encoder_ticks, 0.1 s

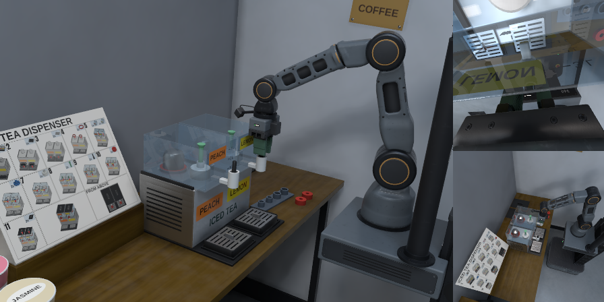R joints -12 7 114 0 60 12, 433 78 261, 0 0 -100, 0 -100 0, 22. Torso joints 468. Base. Camera -188 1323 733, 49 -81 -33, -85 -53 6
1914,2124,3342,2047,2726,2182,22,468,0,0,2048

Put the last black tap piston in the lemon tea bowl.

1914,2124,3342,2048,2726,2182,22,468,0,0,2048
